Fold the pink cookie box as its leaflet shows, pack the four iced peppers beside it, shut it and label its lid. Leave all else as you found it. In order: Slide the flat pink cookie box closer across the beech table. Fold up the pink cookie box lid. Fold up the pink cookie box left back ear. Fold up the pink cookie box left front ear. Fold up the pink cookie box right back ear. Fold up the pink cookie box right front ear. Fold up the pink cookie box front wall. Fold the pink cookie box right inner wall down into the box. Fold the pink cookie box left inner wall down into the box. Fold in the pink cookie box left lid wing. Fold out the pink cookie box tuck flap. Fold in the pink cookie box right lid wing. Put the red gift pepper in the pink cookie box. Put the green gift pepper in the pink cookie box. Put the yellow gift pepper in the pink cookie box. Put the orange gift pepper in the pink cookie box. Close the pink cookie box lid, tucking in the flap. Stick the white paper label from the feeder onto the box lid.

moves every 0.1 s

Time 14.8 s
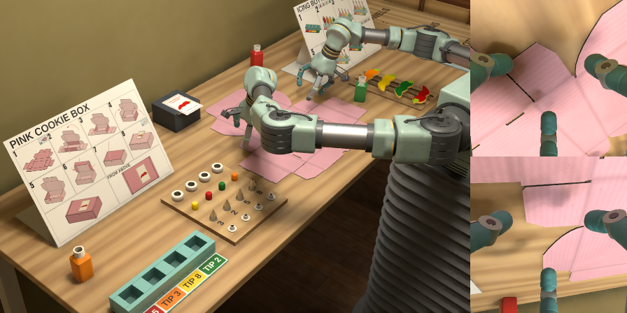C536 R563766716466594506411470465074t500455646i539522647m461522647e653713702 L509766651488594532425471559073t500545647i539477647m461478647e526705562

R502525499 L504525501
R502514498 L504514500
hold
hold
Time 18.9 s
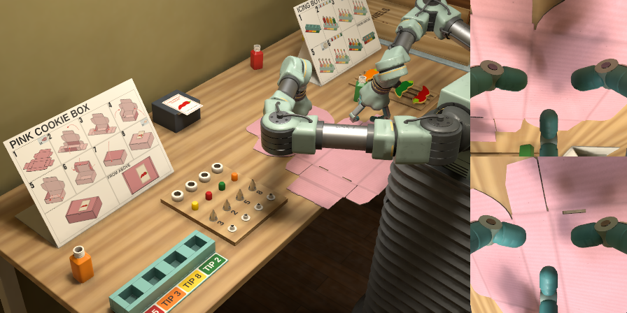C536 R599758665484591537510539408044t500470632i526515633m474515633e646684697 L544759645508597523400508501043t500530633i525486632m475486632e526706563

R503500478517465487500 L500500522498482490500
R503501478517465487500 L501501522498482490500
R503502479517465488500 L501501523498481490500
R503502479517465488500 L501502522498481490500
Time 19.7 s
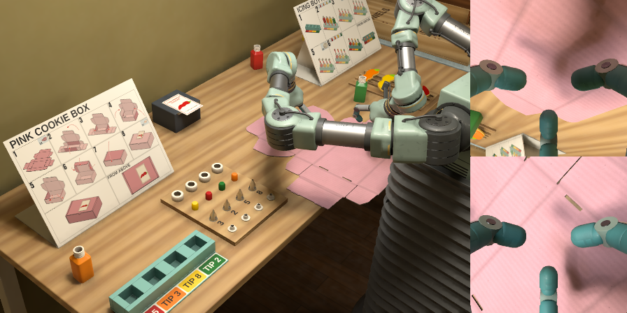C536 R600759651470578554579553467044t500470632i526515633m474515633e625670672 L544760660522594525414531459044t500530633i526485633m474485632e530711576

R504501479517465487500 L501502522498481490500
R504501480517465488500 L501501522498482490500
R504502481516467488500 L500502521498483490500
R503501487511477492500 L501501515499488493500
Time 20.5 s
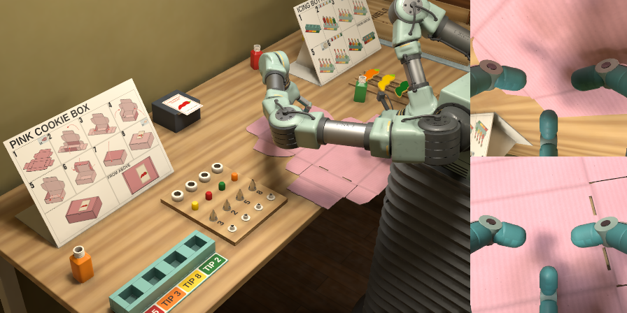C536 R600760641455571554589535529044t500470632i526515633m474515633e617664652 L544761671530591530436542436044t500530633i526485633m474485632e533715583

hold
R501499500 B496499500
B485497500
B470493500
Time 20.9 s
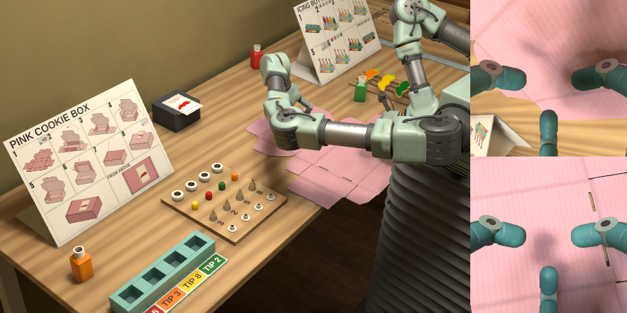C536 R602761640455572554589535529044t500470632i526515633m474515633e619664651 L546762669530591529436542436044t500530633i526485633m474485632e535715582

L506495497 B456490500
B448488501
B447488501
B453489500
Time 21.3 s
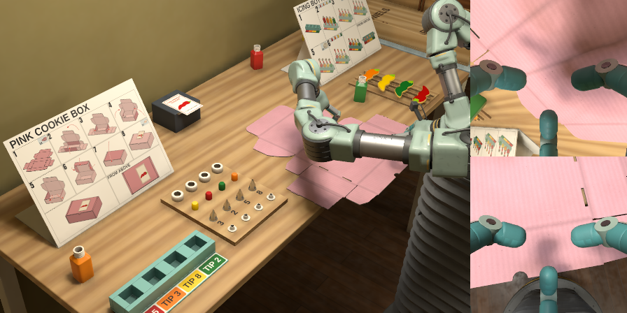C536 R623760626454571554589535529044t500470632i526515633m474515633e636664639 L567760655529591530436542436044t500530633i526485633m474485632e552715569

B464492500
B479495500
hold
hold
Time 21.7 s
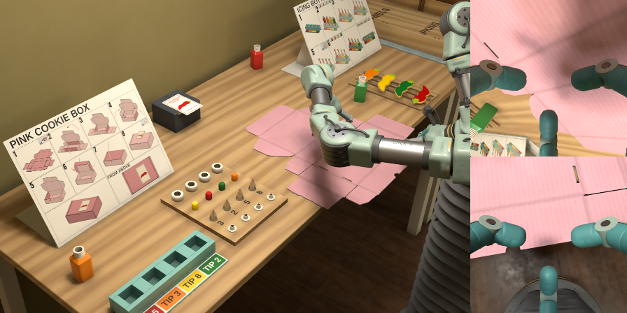C536 R629760622454571554589535529044t500470632i526515633m474515633e646665634 L572761651530591530436542436044t500530633i526485633m474485632e562715565

hold
hold
hold
hold
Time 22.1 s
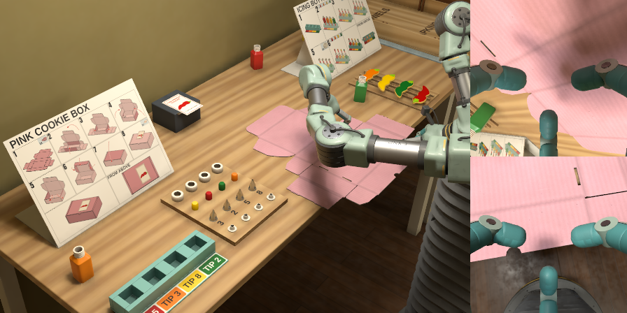C536 R628760623455571554589535529044t500470632i526515633m474515633e645664634 L572761652530591530436542436044t500530633i526485633m474485632e561715564

hold
hold
hold
hold
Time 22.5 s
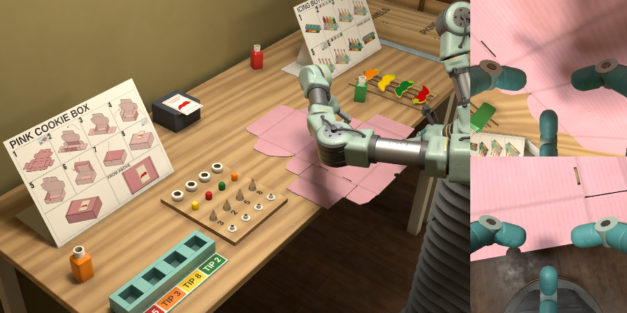C536 R628760622455571554589535529044t500470632i526515633m474515633e645664634 L572761652530591530436542436044t500530633i526485633m474485632e561715564

hold
hold
R496513500499500499500 L495506500
R490527501498500499500 L488514501
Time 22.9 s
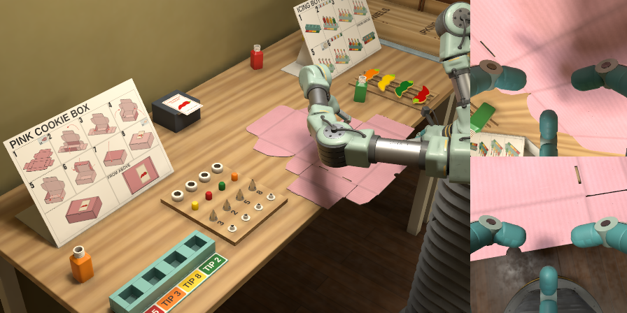C536 R628762622455572553589535529044t500470632i526515633m474515633e645665634 L571762652530591530436542436044t500530633i526485633m474485632e561715564

R485538501497500498500e492541517 L483522502
R484540501497500498500e493544518 L483523502
R488535502e495539515 L488521502
R493528503 L495516501
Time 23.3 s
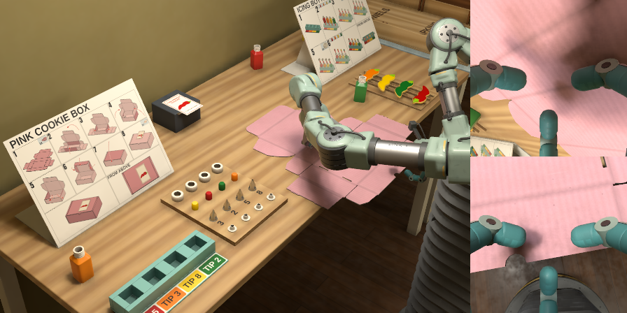C536 R622775623457574551590533528044t500470632i526515633m474515633e642678638 L565770653530591530436542436044t500530633i526485633m474485632e563718566

R493516505 L500511500
R491507508 L501507499
R488501511 L501505499
R488499512 L501504500
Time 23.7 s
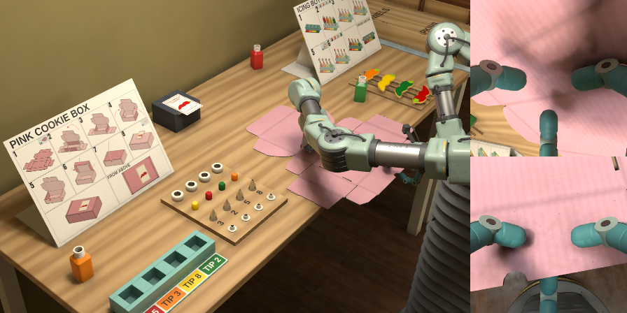C536 R619778626457574551590534528044t500470632i526515633m474515633e642682640 L565773652530591530436542436044t500530633i526485633m474485632e563720566

R492498509
hold
hold
hold
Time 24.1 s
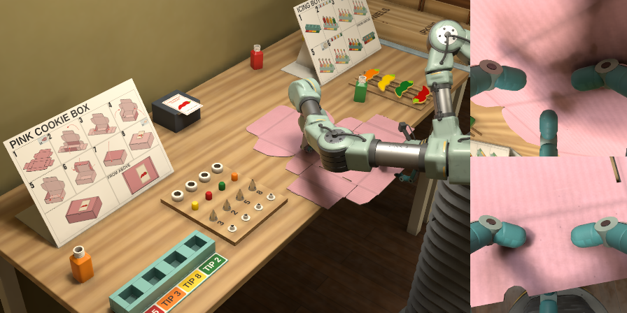C536 R617778627457574551590534528044t500470632i526515633m474515633e643681642 L565773653530591530436542436044t500530632i526485633m474485632e563720566

R500491500
R499481500
R498468502
R496458504
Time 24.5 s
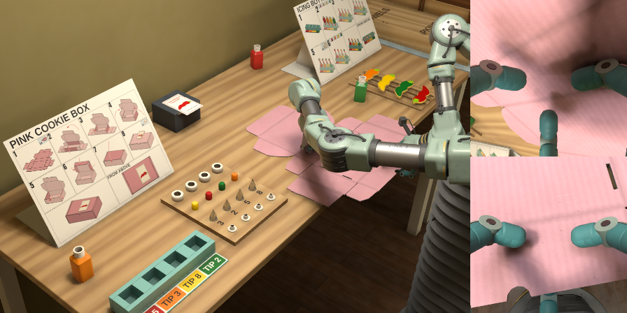C536 R616772628457574551590534528045t500470632i526515633m474516633e645677643 L565773653530591530436542435044t500530632i526485633m474485632e563720566

R492452508
R488448512
R483448515
R479449518 Lt500501501
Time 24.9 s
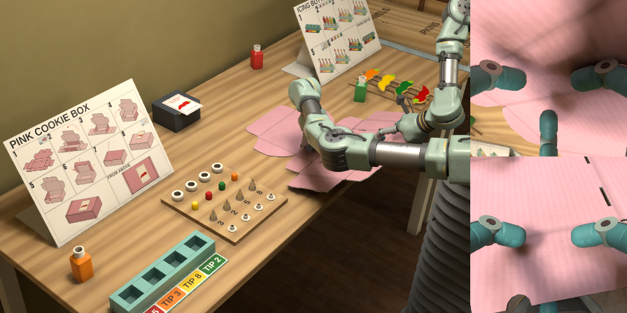C536 R612755631457574551590534528045t500470632i526515633m473516633e653664648 L565773653529591530436542435043t500529632i526485633m474485632e563720566

R476452521e528468514
R474454523m502498499
R472456525 Lt500502501
R469459526m503497499
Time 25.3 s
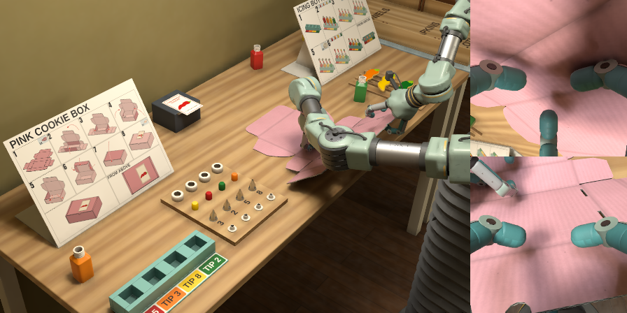C536 R604742638457574551590533528045t500470632i526515633m473516633e662654652 L565773653529591530436541436043t500529632i526485633m474485632e563720566

R467463528
R469468527
R490486510
R514505490 Lt500503501
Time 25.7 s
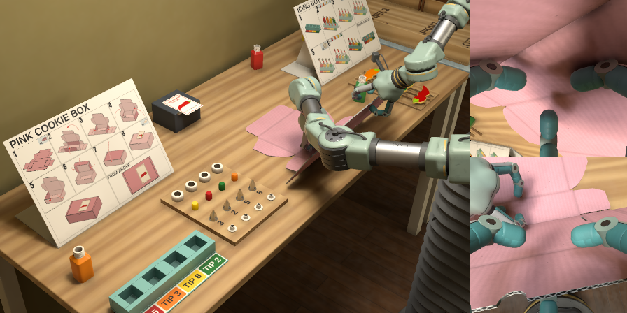C536 R595732646457574551590534528045t500470632i526515633m473515633e666651654 L565773653529591529436541435043t500530632i526485633m474485632e563720566

R533521473m502498499
R539528467
R539533468
R538536469
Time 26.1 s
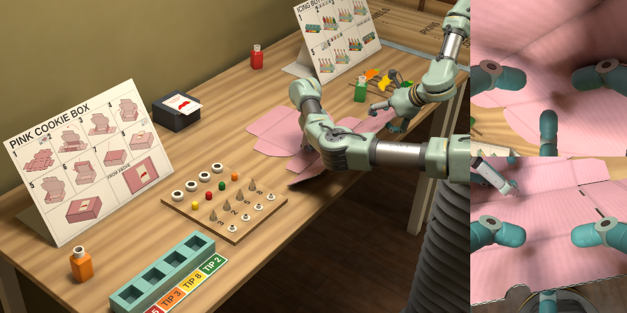C536 R607742635456574551590534528044t500470632i526515633m474514633e662653651 L565773653529591530436542436044t500530632i526485633m474485632e563720566

R539534469m502499499 L501499499t500502501
R539528468 L501495499
R533511474 L501488499t500502501
R523494482t500505500i496498500m504498500 L501480499501500500500t500501501
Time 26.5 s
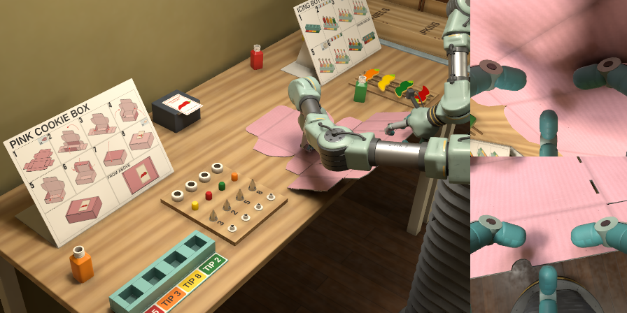C536 R618750626456574551590534528043t500470632i526515633m475513632e655658645 L565772653530591530436542436045t500532633i526485633m474485632e563720566

R508485496501500501500t500506500i491495500m500501501 L499475498t500499500
R495485508503500503500i491495500 L495474496502500500500t500498499
R481494522506500505500t500504500i495497499e503497500 L488476493503500500500
R469503531509500507500t500503500i497498500 L483477491505501500500
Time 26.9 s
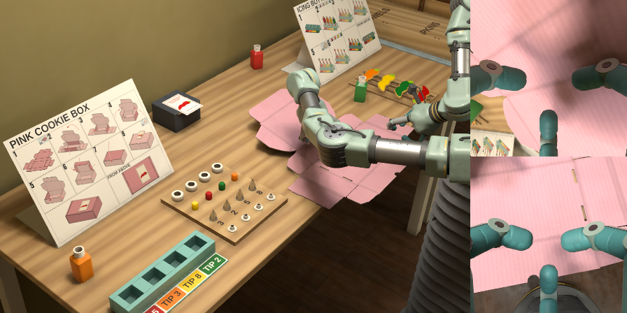C536 R616747629454570554589536529032t500476632i518510632m476514633e656654644 L562764651530590532436544437044t500531633i526485633m474485632e561716564

R461509537510500508500 L480478489506501501500
R460512539510500509500t500503500 L477477489506501501500
R464519536509500507500t500499500i499500500m501499500 L471479486508501501500
R470527531506500505500t500504497i492496495m508495496 L465482483509501501500
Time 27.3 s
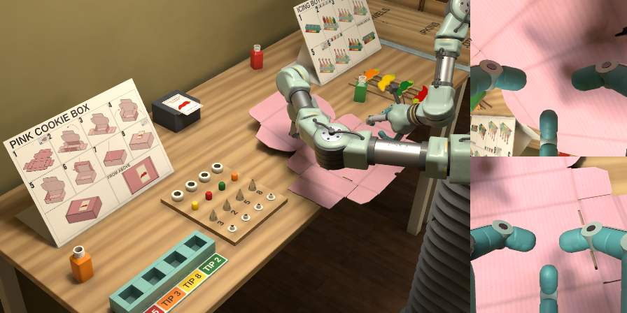C536 R602751642448560561586540533030t500478632i516510633m476514633e653659644 L554757647529587539435548441044t500530633i526485633m474485632e559713559

R475535524504500503500t500502500i500500499m503498500 L457487478511501501500
R480538519i501500501m504498501 L454490476512501501500
R487532511m502499502 L456496477511501501500
R495524506m504498501 L462501479510501502500
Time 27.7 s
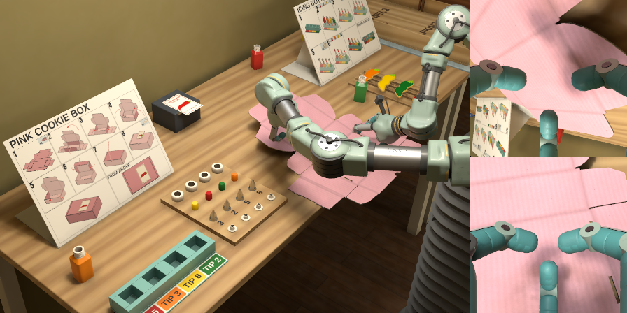C536 R596762647448557563585541534024t500481632i516509632m480511633e648671645 L540754641529583548434554448044t500530633i526485633m474485632e556713551

R499516502t500506496i491495494m509494494 L467505481508501502500
R502514500t500500501i501501500m502499500 L470507482507501501500
R502515500t500499501e494513497 L480511487
R502517500e493512494 L490514493
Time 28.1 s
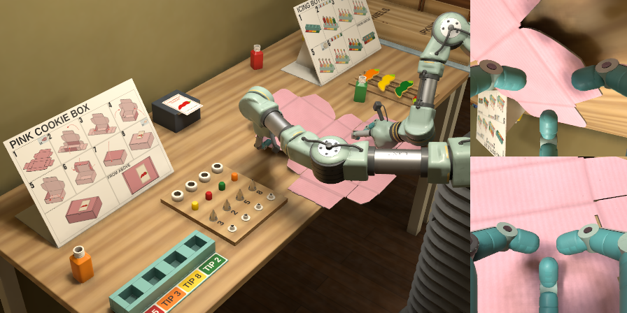C536 R595769648447557563585541534020t500482633i515509632m484509632e646676645 L529757635529578555433557453044t500530633i526485633m474485632e556715548

R501513500e494509494 L498512498501500501500
Ri501500500
hold
Rm495501501
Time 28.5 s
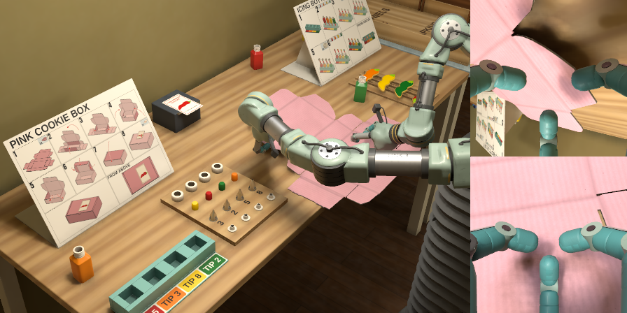C536 R595770648448559562585540533020t500481633i517509632m487508632e646677644 L528760635528578555432557454044t500530633i526485633m474485632e556716548

Rm495502501
Rm494502501
R501503500502500502500m493503501 L503504501
L505515503500499500500
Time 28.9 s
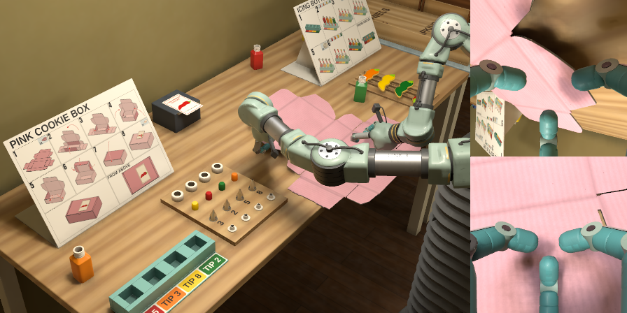C536 R595770648448559562585540533020t500481633i517509632m487508631e646677645 L528760635528578555432557454044t500530633i526485633m474485632e556717548

Rm492503502 L507524505
Rm492503502 L507527505
Rm491504503 L510521508501500499500
Rm491504503 L516511514503500499500
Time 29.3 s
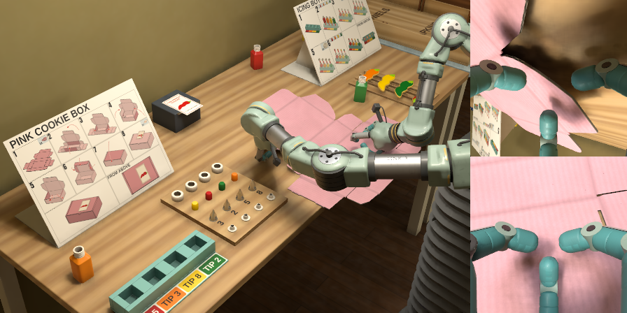C536 R595770648448559562585541533020t500481633i517509632m486509631e646677645 L531769637529578556433558454044t500530633i526485633m474485632e558721549

Rm490504503 L522503519505501498500
L525497522506501498500
Rm490504503 L527494518508502495500
Rm490504503 L529491512512502492500
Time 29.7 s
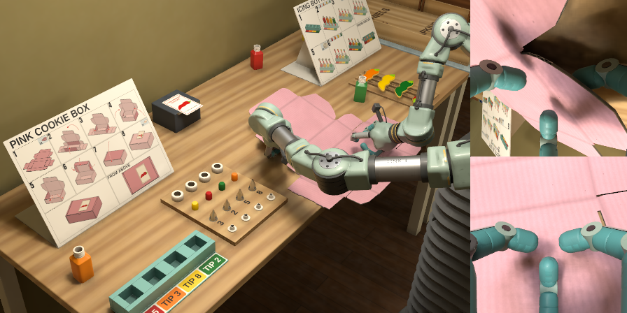C536 R595770648448559562585541533021t500481633i517509632m485509632e646677645 L539769644532572561434564459044t500530633i526485633m474485632e559725550

Rm489505503 L532487503514502491500
L534483495515503492500
Rm489505504 L532481490514506497500
L527482488513510503500t500499500
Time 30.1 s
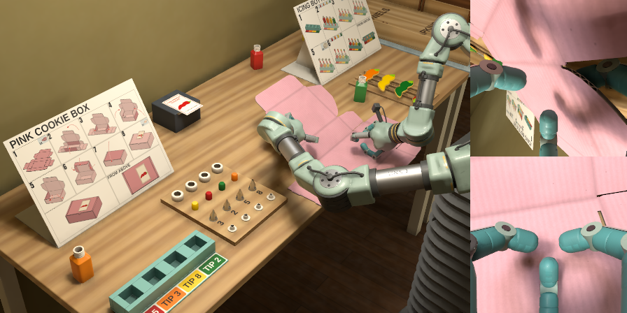C536 R595770648448559562585541533021t500481633i517509632m485509632e646677645 L548765644539560569438573471045t500531633i526485633m474485632e559732541

Rm488505504 L522484487513514507500
L519487486513516510500
L518489486512517511500t500497499
Rm487505504 L517490485511517511500
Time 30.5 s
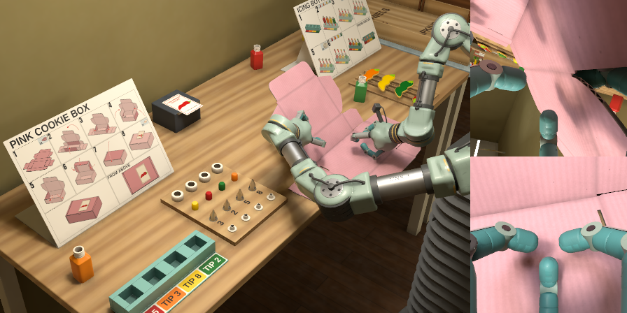C536 R595770648448559562585541534021t500481633i517509632m485509632e646677645 L555760639546554571427568496045t500532633i526485633m474485632e559733535

Rm487506505 L518492486510516512500
Rm486506505 L518494486511514514500
L518495486512511515500t500496499
L518496486513509516500
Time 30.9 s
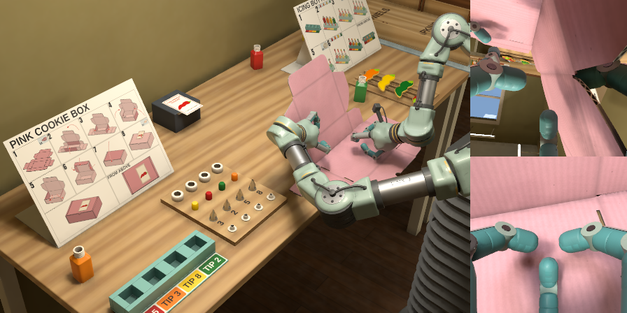C536 R595770648448559562585541534021t500481633i517509632m485509632e646677645 L560758634548552570418555516045t500531633i526485633m474485632e559734529

R501505500m486506505 L517497486514507516500
L517499486516506516500t500496498
Rm486506505 L516501486517505515500
L515503486518505514500t500496498
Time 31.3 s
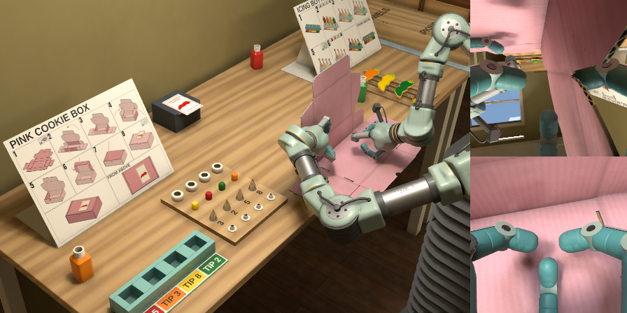C536 R595770648448559562585541534022t500481633i517509632m484509632e646677645 L565757630544547576411535530044t500531633i526485633m474485632e561737520

Rm486506505 L514504486518505514500
L514505486518505515500e514519476
L514507487517505515500
Rm486507505 L514508488517504516500
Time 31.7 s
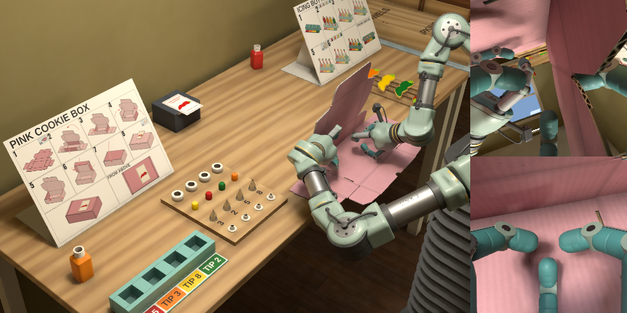C536 R596770648448559562585541533022t500481633i517509632m484509632e646677645 L568759626542539582409515539044t500531633i526485633m474485632e565743511

L514509488516503516500
Rm486507506 L513509488516502516500t500496498
L511508490513502513500
L507505494508501509500
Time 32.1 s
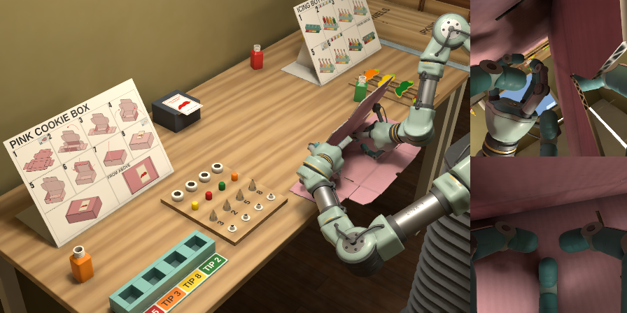C536 R595770648448559562585541534022t500481633i517509632m484509633e646677645 L573761622538530587410489543044t500530633i526485633m474485632e570748504

L501501499501500501500
L496496504493499493500t500496499
L491493508488498487500
Rm487507505 L489492510485497485500t500497499
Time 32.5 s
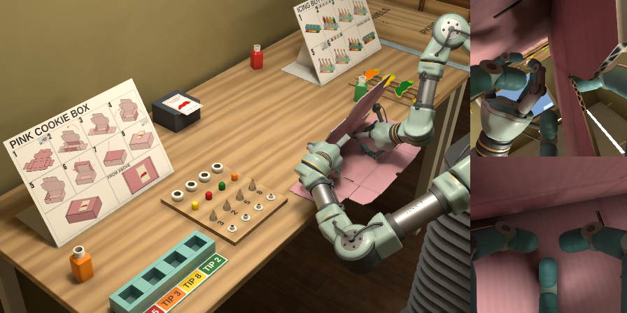C536 R595770648448559562585541534022t500481633i517509632m484509633e646677645 L572761623539532586410495543043t500529632i526485633m474485632e569747505

L489492511483497484500
L489492511483496485500
L489493512482496485500t500499499
L489494513482495486500
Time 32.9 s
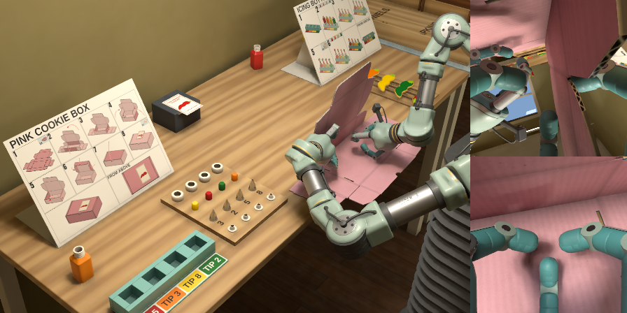C536 R595770648448559562585541534022t500481633i517509632m484510633e646677645 L567759626543540581409520538042t500528632i526485633m474485632e564742512

L489494515481495486500t500500499
L490495516481495487500
L490496516481495487500t500501500
L490497516483495486500
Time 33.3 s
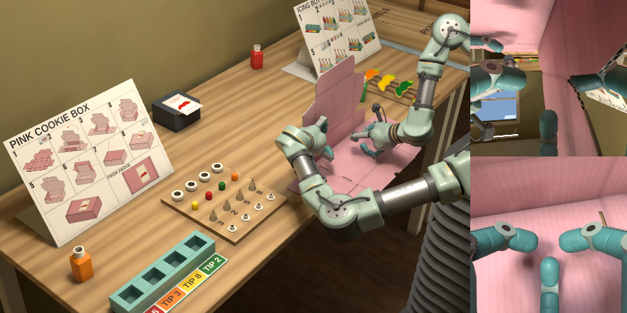C536 R595770648448559562585541533021t500481633i517509632m485510633e646677645 L562758631546549574414544525043t500529632i526485633m474485632e561737521

Rm485506504 L490498515484495485500
L489499515485494485500
Rm485505504 L488501515486492486500
Rm484505504 L488503516487488487500
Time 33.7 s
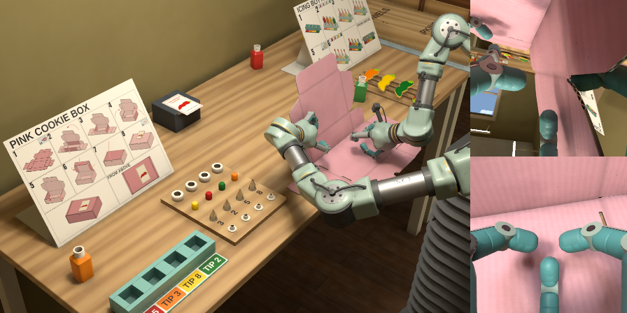C536 R595770648448558562585541533021t500481633i517509632m485510633e646677645 L558758636550552570422562510044t500530632i526485633m474485632e559734530

L487505516488485488500
L486506515488483489500t500500501
L484506508490485491500
L482505499492489493500
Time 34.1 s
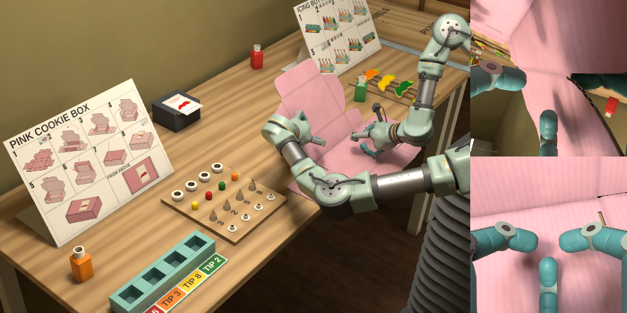C536 R595770648448558562585541533021t500481633i517509632m484509633e646677645 L553761640544555571431572488044t500530633i526485633m474485632e559733535

L479503487495493496500
L477500477497496498500t500500499
Rm484507504 L476499469
L475499463
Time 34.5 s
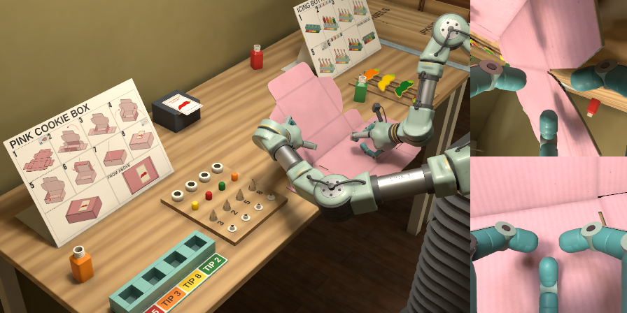C536 R595770648448558562585541533021t500481633i517509632m484509633e646677645 L545761632542556571434573482044t500530632i526485633m474485632e558731532

L479499467
L487499478
hold
hold
